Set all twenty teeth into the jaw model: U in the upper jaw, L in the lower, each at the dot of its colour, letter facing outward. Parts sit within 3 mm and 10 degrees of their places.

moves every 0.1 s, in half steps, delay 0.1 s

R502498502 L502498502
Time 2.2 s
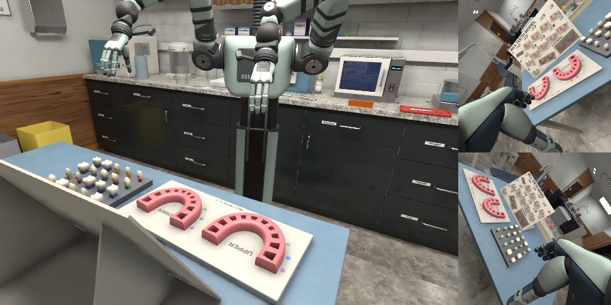C523 R414526473500600500479500402080t513490603i518589604m503589605r489590602e473451504 L521543429501600501521499598081t513510603i518411604m503411605r489410602e580458472

Rm500499500
Ri498500500m500484499r500491501
Ri496500500m500463488r500464495
Ri496500500m501453468r502446473
Ri497500500m502464463r502456456
Rm501484473r502480460
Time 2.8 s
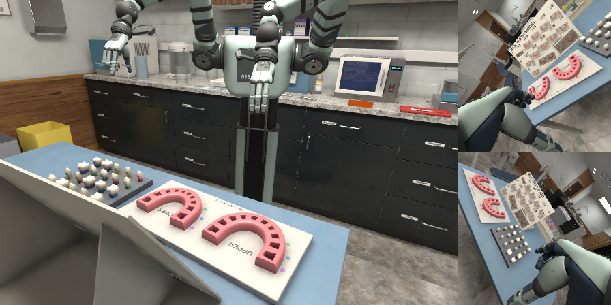C523 R414526473500600500479500402062t513490603i514589604m504541578r491537578e473451504 L521543429501600501521499598081t513510603i518411604m503411605r489410602e580458472

Rm501496488
Rm500499494
Rm500500496r500500498
Rm500500497r500500499 B503501504
B511505513
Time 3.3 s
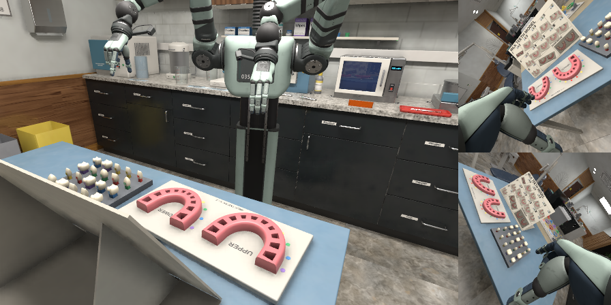C523 R414526473500600500479500402061t513489603i513589604m505537563r491534556e474451504 L521543429501600501520499598081t513510603i518411604m503411605r489410602e580458472

B521510525
B531515538
B539520548
B545523555
B549525559
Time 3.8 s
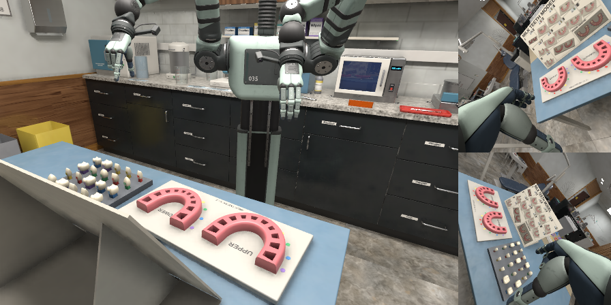C523 R432526437500600500494500400061t513489603i513589604m505537562r491534556e486451477 L544543409501600501506499600081t513510603i518411604m503411605r489410602e597458461

B550526561
B548525559
B544523555
B538519547
B530515538
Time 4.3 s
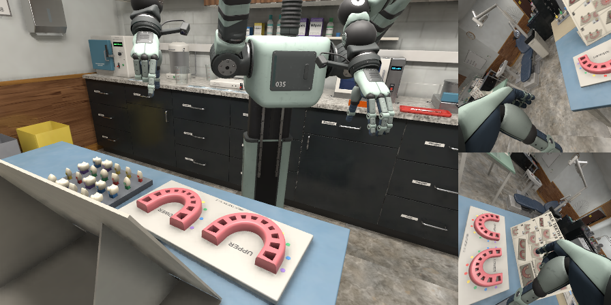C523 R466526392500600500515500401061t513489603i513589604m505537562r491534556e510451443 L582543388500600501485499599081t513510603i518411604m503411605r489410602e621457450

B521510526
B510505513
hold
hold
hold
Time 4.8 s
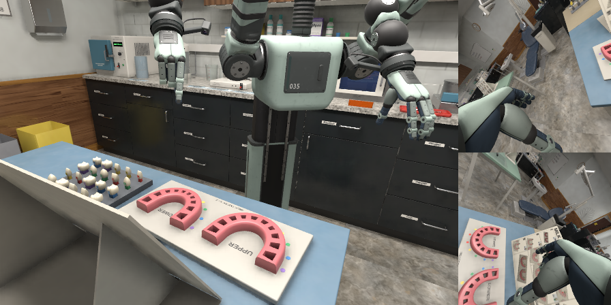C523 R475525383500600500520500402061t513489603i513589604m505537562r491534556e517451436 L591543386500600501480499598081t513510603i518411604m503411605r489410602e628457449

hold
L506504496
hold
hold
hold
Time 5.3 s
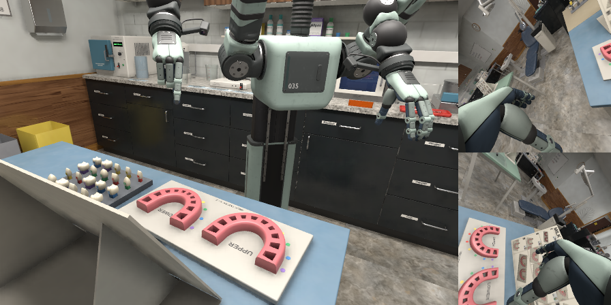C523 R475526383500600500519500402061t513489603i513589604m505537562r491534556e517451435 L591543385500600501480499598081t513510603i518411604m503411605r489410602e627458448

hold
R490506512500502500500t500501500
R478514520500506500500t500504501i500497501
R464522530500510500500t500507501i500493501
R452526540500512500500t500509501i500490501
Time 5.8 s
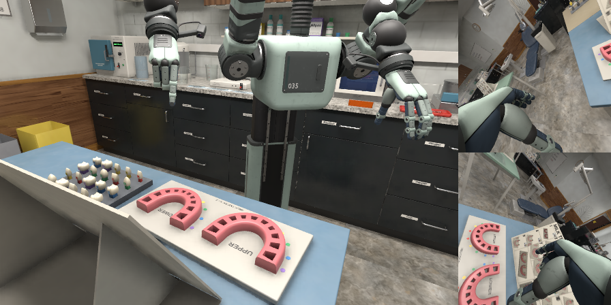C523 R470529387500600500516500401055t513493604i513585605m505537562r491534556e514451435 L590543385500600501480499598081t513510603i518411604m503411605r489410602e627458449

R441534553500516500500t500511500i500489500
R433540561500518500500t500511500i500490500
R429544563500520500500t500511500i500490500
R427544563500520502500t500511500i500490500
R427544563500520502500t500506500i500495500
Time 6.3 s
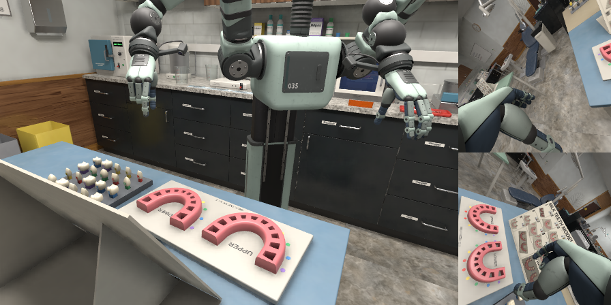C523 R454538400500600500501500400033t513508604i513570605m505537562r491534556e501451435 L590543385500600501480499598081t513510603i518411604m503411605r489410602e627458449

R427544565500520500500t500503500i500495500e422518501
R427544565500522500500t500502500e420522503
R427544565500522502500t500499500i499500500
R427546563500520502500t501510499i501489499m500500499r500500499e420534505
R427546565500520500500t500501500i500499500m501500500e420546499
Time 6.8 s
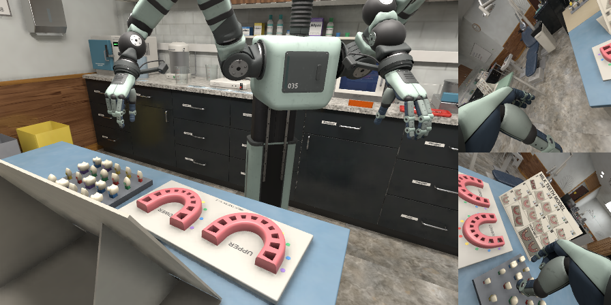C523 R434551417500600500482500402025t513513604i513565605m505537562r491534556e480455437 L590543385500600501480499598081t513510603i518411604m503411605r489410602e627458449

R427544565500520500500t500507499i500493499m501500500e422544509
R429544563500520500500t499498500i499504500m500500501
R429544563500520502500e430548521
R429544563500520502500r500500501e434558515
R435540559500520500500e442554519
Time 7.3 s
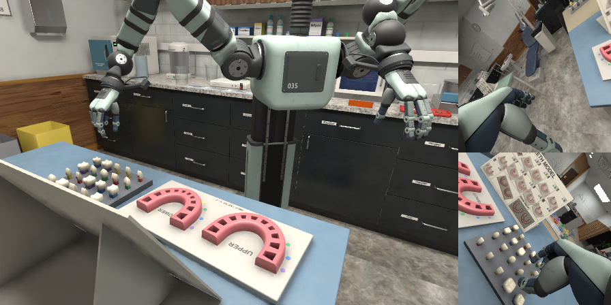C523 R414564433500600500464500407020t513516604i513562605m505537563r491534555e459467441 L590543385500600501480499598081t513510603i518411604m503411605r489410602e628458448

R443536551500516500500e452546524
R456528538500512502500t500499500e464540514
R470522528500510502500e474538502
R484516518e484528498
R492512512500504500500
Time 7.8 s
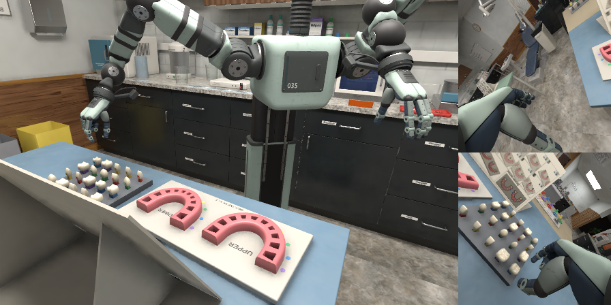C523 R401572444500600500453500412022t512515604i512563605m505537563r491534556e447479445 L590543385500600501480499598081t513510603i518411604m503411605r489410602e628458448

hold
hold
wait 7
R502498504
hold
R504498504
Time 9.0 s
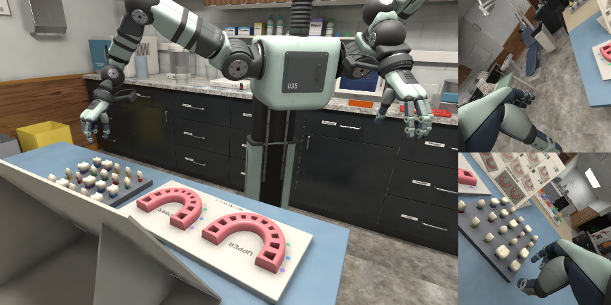C523 R401573445500600500452500412022t512515604i512563605m505537563r491534556e446481445 L590543385500600501480499598081t513510603i518411604m503411605r489410602e628458449

hold
hold
R494498490t500502500i500499500
R488498474t500501500
R480498458t501512498i501489498m500500498r500500498
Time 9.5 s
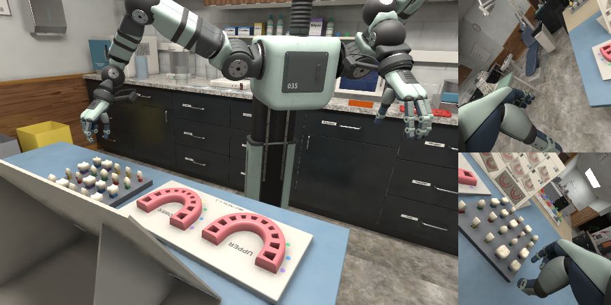C523 R400573444500600500452500413022t512515604i512563605m505537563r491534556e446481445 L590543385500600501480499598081t513510603i518411604m503411605r489410602e628458449

R473498446t500501500i500500501m500500499r500500499e506508478
R465500430t500502500i500499500e506516470
R459500420t501515496i502485496m500500499r500500499
R457502414t500499501i499500500m500500501r500500501
R459504418i500504501
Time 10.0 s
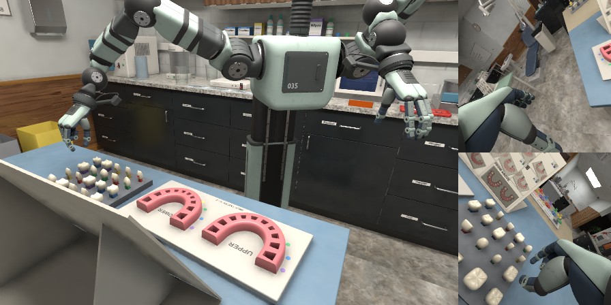C523 R391574425500600500452500412004t513527603i514551603m505537561r491534554e447484439 L590543385500600501480499598081t513510603i518411604m503411605r489410602e628458448

R465508430i499509502
R473512446
R484518466
R494522484
R500518496
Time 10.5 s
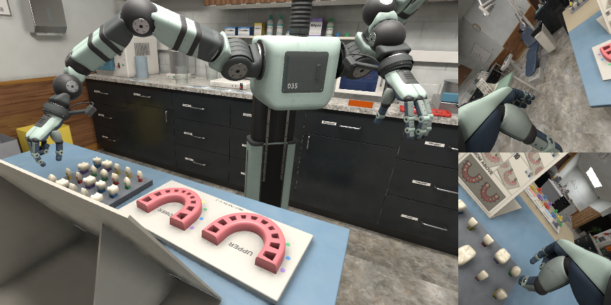C523 R383577410500600500451500413016t513519605i513559605m505537562r491534556e445489438 L590543385500600501480499598081t513510603i518411604m503411605r489410602e628458449

R502512502
hold
R502500502
hold
hold
hold
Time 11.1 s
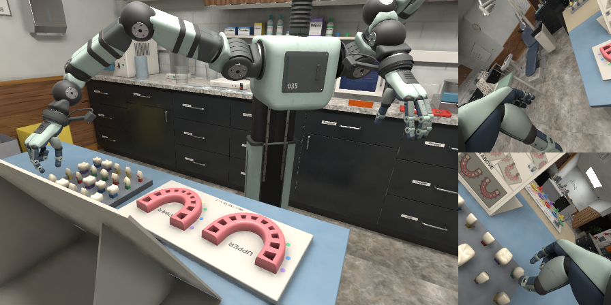C523 R383580409500600500451500413016t513519605i513559605m505537562r491534556e445491438 L590543385500600501480499598081t513510603i518411604m503411605r489410602e628458449

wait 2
R500510502
R498524502
R498532502
R498530502
R502522502
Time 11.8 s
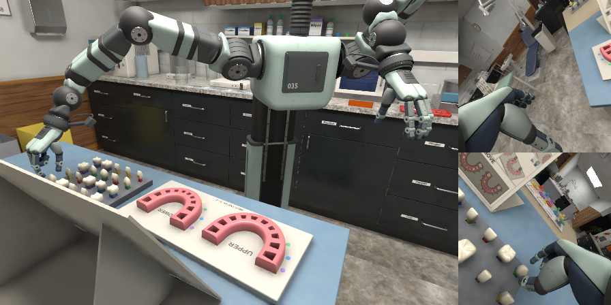C523 R382585409500600500452500413016t513519605i513559605m505537562r491534556e443494439 L590543385500600501480499598081t513510603i518411604m503411605r489410602e628458449

R502512502
R502506504
hold
hold
hold
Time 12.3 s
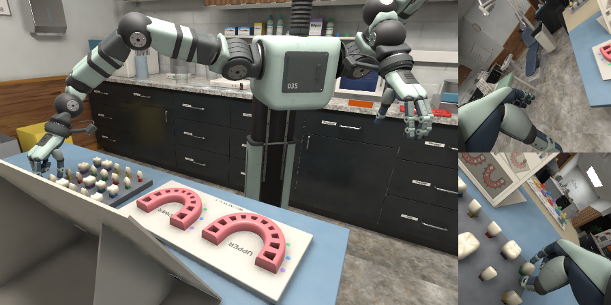C523 R382589409500600500452500413016t513519605i513559605m505537562r491534556e442497440 L590543385500600501480499598081t513510603i518411604m503411605r489410602e628458449

hold
Rt500506500i500497500
Rt500507500i500496500
Rt500507500i500496500
Rt500506500i500495500
Rt500505500i500496500
Rt500501500i500499500
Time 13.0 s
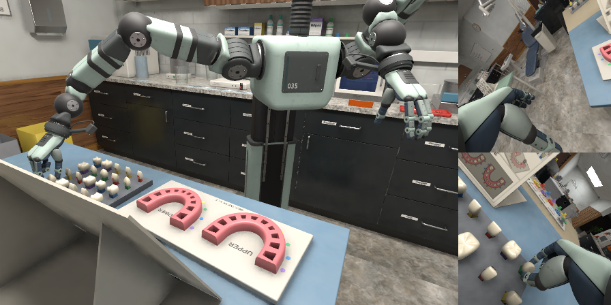C523 R382589409500600500452500413007t513526605i513555606m505537562r491534556e442497440 L590543385500600501480499598081t513510603i518411604m503411605r489410602e628458449

Rt501506497i501494498m500500499r500500499
Rt501512496i502489497m500500497r500500497
R502498502t501515494i502486495
Rt501514495m500500497
R502488502m500500497r500500498
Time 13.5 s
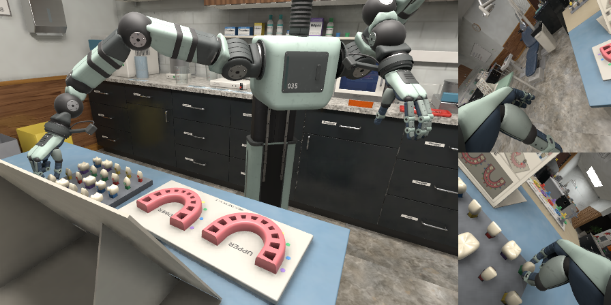C523 R382589409500600500452500413004t513528604i513554605m505537559r491534553e442497440 L590543385500600501480499598081t513510603i518411604m503411605r489410602e628458449

R502474502r500500498
R506456502498504500500m500500497r500500498
R510438500500512500500r500500498
R528432494500520500500
R552436485500528500500m500500498r500501498
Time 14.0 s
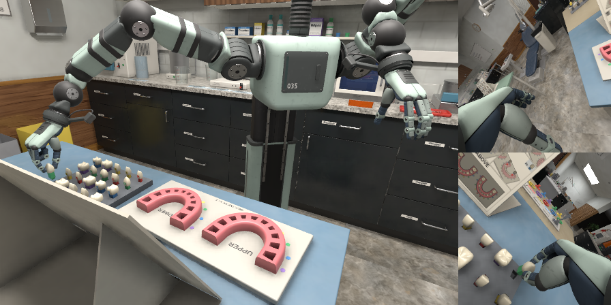C523 R383579409500600500446500416004t513528604i513554605m506537556r491534550e445491437 L590543385500600501480499598081t513510603i518411604m503411605r489410602e628458449

R568452481500534500500
R574472479500538500500
R574488479502538500500m500501498r500501498
R574494481502536498500
R574498481500536498500
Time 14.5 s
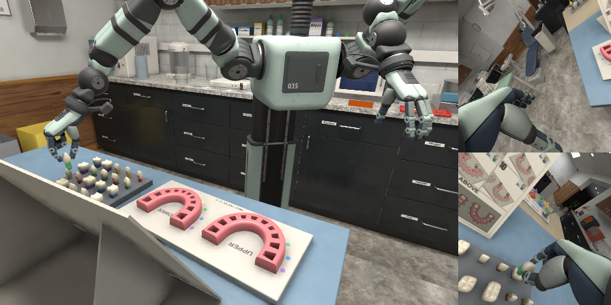C523 R403570402500600500420500440005t513528604i513554605m506538553r491535547e470472423 L590543385500600501480499598081t513510603i518411604m503411605r489410602e627458449

R574498481500538500500
R574498481502538500500
R574498479502538500500
R574498479500538500500
R574498479500538500500
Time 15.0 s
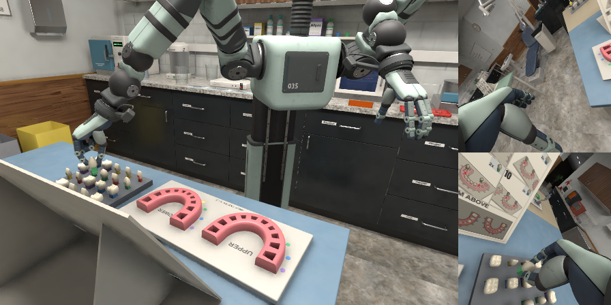C523 R421570397500600500405500468005t513528604i513554605m506538553r491536547e488470416 L590543385500600501480499598081t513510603i518411604m503411605r489410602e627458449

R572498481500536500500
R572498481500536500500
R574496481500538500500
R574496479500538500500
R574498479500538500500
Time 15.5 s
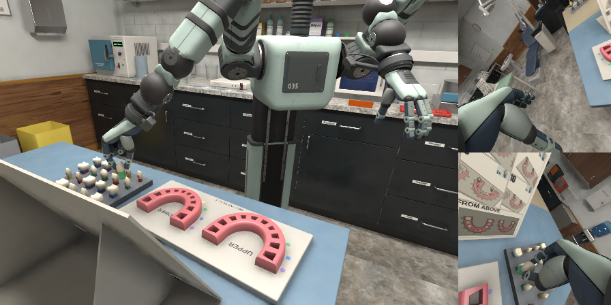C523 R440569391500600500400500502005t513528604i513554605m506538553r491536547e508470412 L590543385500600501480499598081t513510603i518411604m503411605r489410602e627458449

R574498479500538498500
R572498479500538498500
R572496479500538500500
R572498479502538500500
R574498479502536500500
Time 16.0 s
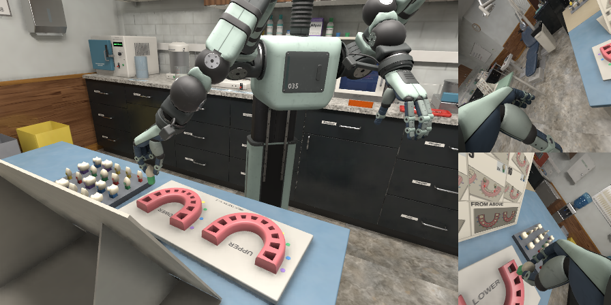C523 R460569385500600499407500536005t513528604i513554605m506538553r491536547e520471413 L590543385500600501480499598081t513510603i518411604m503411605r489410602e627458449

R574498479500536500500
R572498479500538500500
R572498479500538498500
R572498479500536498500
R572498481500536500500
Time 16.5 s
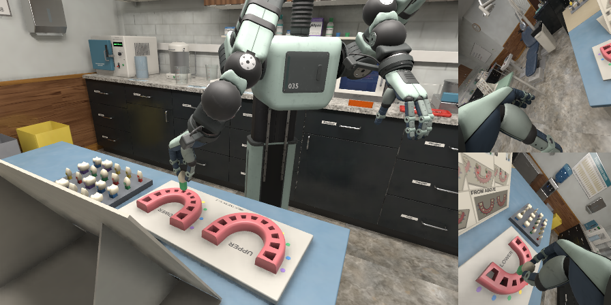C523 R479569378501600500425501566005t513528604i513554605m506538553r491536547e523473412 L590543385500600501480499598081t513510603i518411604m503411605r489410602e627458449

R574498479500538500500
R576498479500538500500
R578500477500536500500
R570504481500530498500
R552508485500524498500
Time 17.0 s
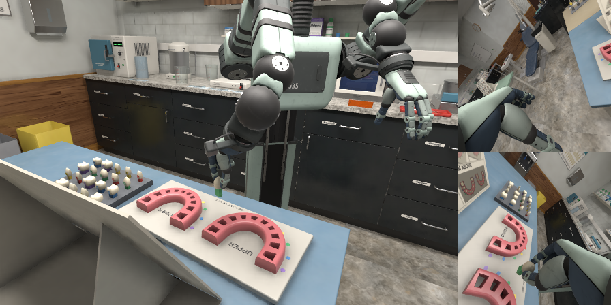C523 R501569371500600500453500588005t513528604i513554605m506538553r491536547e521479408 L590543385500600501480499598081t513510603i518411604m503411605r489410602e627457449

R532512492500516500500
R516514498500510500500
R506510502
R502504502
hold
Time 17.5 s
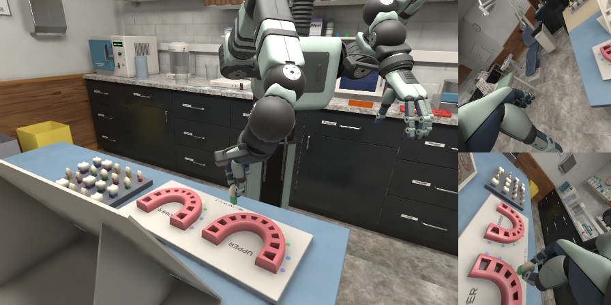C523 R506572370500600500461500592005t513528604i513554605m506538553r491536547e520482406 L590543385500600501480499598081t513510603i518411604m503411605r489410602e627457449

hold
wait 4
R500510500502500504500
R500524498504502508500
R500528498
R500524500502500504500
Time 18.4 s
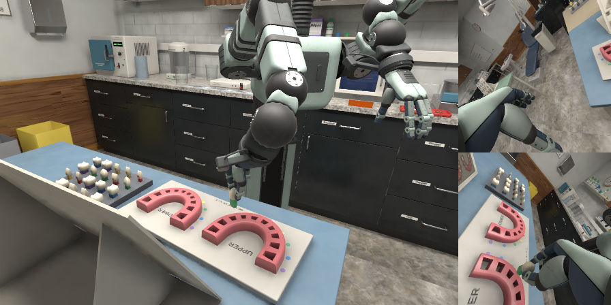C523 R506576369497600502462497592005t513528604i513554605m506538553r491536547e521487404 L590543385500600501480499598081t513510603i518411604m503411605r489410602e627457449

R500518502
R500512504
R500504504498500500500
hold
hold
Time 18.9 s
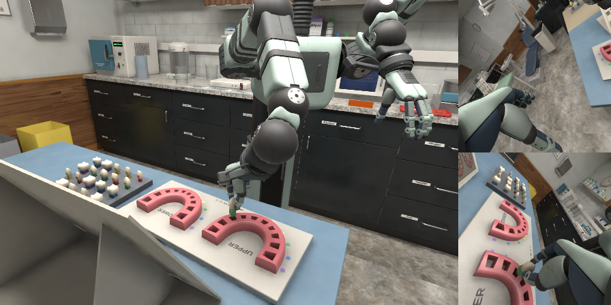C523 R505579369496600502461497592005t513528604i513554605m506538553r491536547e522489403 L590543385500600501480499598081t513510603i518411604m503411605r489410602e627457449

hold
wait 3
R500500502502500500500
R500504502506500498500
R500510502
R500514502
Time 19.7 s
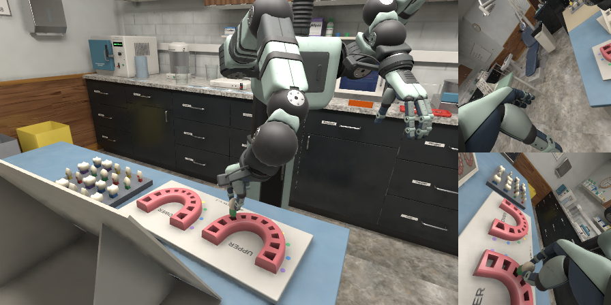C523 R505580369497600505461495592005t513528604i513554605m506538553r491536547e522491403 L590543385500600501480499598081t513510603i518411604m503411605r489410602e627457449

R500516502
R500520504
R500518504
R500516502
R500510504
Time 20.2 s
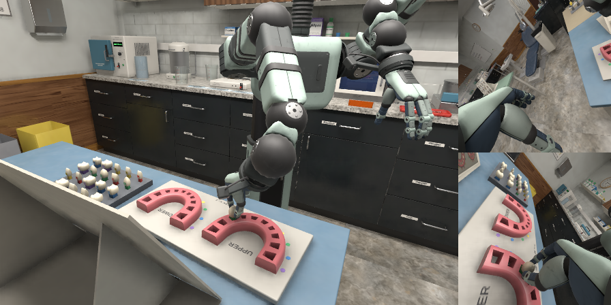C523 R505585369497600505461495592005t513528604i513554605m506538553r491536547e521495401 L590543385500600501480499598081t513510603i518411604m503411605r489410602e627457449

R500506504
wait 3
Rt501510497i501490497r500501500
Rt500503499i500496499r500501500
Rt500499500i500501500r500499500
Rr500499500
Ri500501500
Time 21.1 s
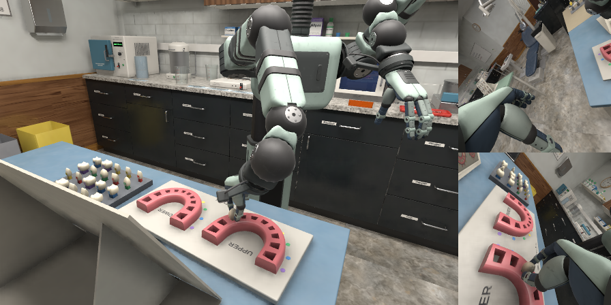C523 R505586369497600505461495592007t513526604i513555605m506538553r491536547e521496401 L590543385500600501480499598081t513510603i518411604m503411605r489410602e627457449

Rt500499500i500501500
Rt500497500i500503500
Rt500496500i500503500
hold
Rt500496500m500499504r500499504
R500496502m500498506r500500505
R500486502m500499506r500500506
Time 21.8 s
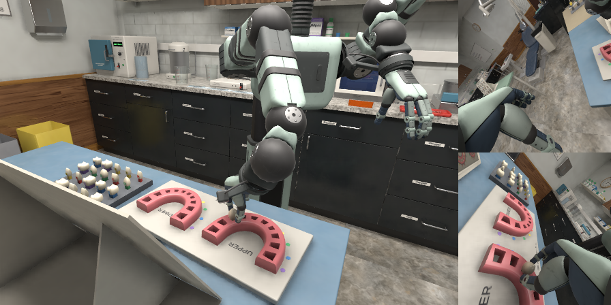C523 R505586369497600505461495592014t512521604i513558605m506537555r491535549e521496401 L590543385500600501480499598081t513510603i518411604m503411605r489410602e627457449

R500474502500498500500m500500505r500499505
R494460504500494500500m500500502
R484448508500486500500m500500502
R460452514500476500500m500500502r500500501
R438466521500468500500
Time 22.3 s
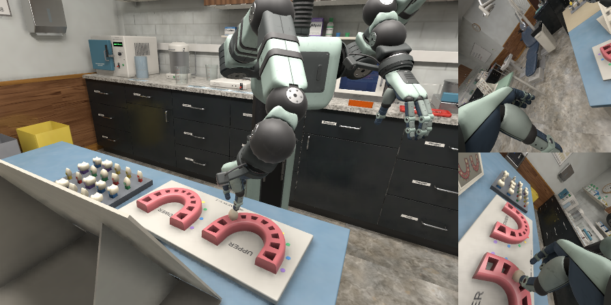C523 R503577370497600504454495589015t512520604i513559605m506536560r491534555e523489403 L590543385500600501480499598081t513510603i518411604m503411605r489410602e627457449

R432482521500464498500
R436492519500462498500e522480516
R440496519500462500500e524488514
R442496521500462500500e520490512
R440498521500462500500
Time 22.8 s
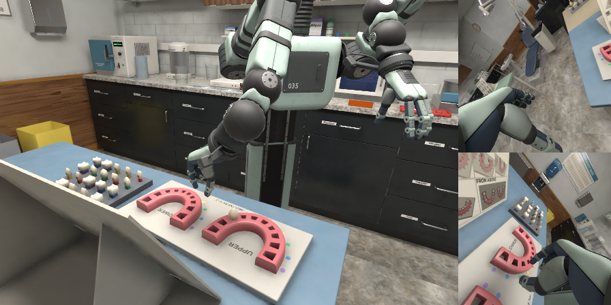C523 R484574375496600503425495566015t512520604i513559605m506536562r491534555e528480409 L590543385500600501480499598081t513510603i518411604m503411605r489410602e627458449

R440498519500462498500
R440498519500462498500
R440498519500462500500
R440498521498462500500
R440498519498462500500
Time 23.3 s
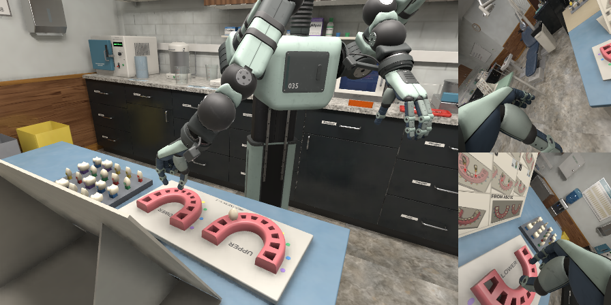C523 R469574379496600503408496539015t512520604i513559605m506536562r491534555e529478411 L590543385500600501480499598081t513510603i518411604m503411605r489410602e627457449

R440498519500462498500
R440498519500462498500
R440498519500462500500
R440498519498464500500
R440498519498464498500
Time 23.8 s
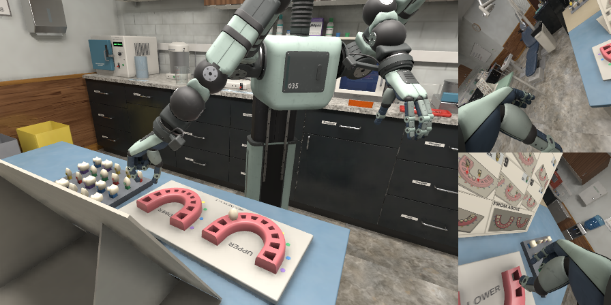C523 R451574384497600501400497501015t512520604i513559605m506536562r491534555e522476410 L590543385500600501480499598081t513510603i518411604m503411605r489410602e627457449

R440498519500462498500
R440498521500462500500
R440498519498462500500
R440498519500462500500e432498499
R442498519500462500500e426498505
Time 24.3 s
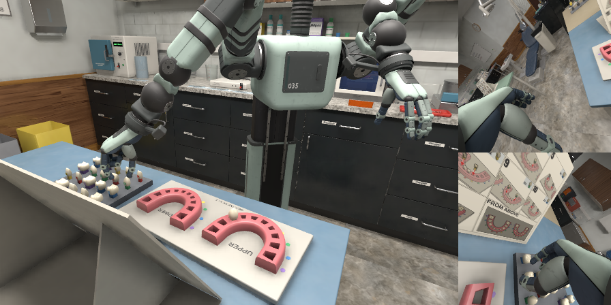C523 R437574388498600500405498470015t512520604i513559605m506536562r491534555e509475409 L590543385500600501480499598081t513510603i518411604m503411605r489410602e627457449

R442498519500462498500e418496511
R440496521500462498500e412498517
R440496519498462500500
R442498519498462500500
R440498519500462498500
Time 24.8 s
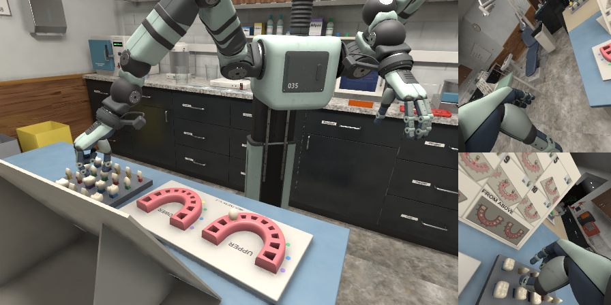C523 R420574393498600500421498439015t512520604i513559605m506536562r491534555e487474413 L590543385500600501480499598081t513510603i518411604m503411605r489410602e627457449

R438500521500462498500
R438506521500462500500
R442512519500464500500
R458518514500472500500
R476520510498480500500
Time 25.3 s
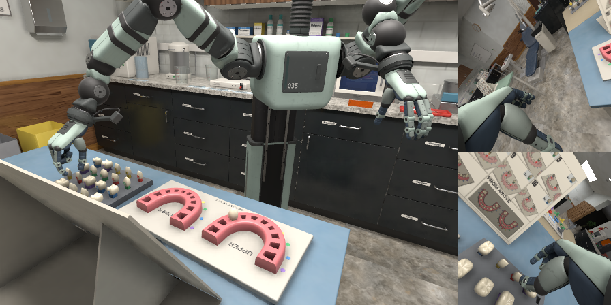C523 R404576397500600500446500416015t512520604i513559605m506536562r491534555e464480422 L590543385500600501480499598081t513510603i518411604m503411605r489410602e628457449

R492518506
R500514502500498500500
hold
R502500502
hold
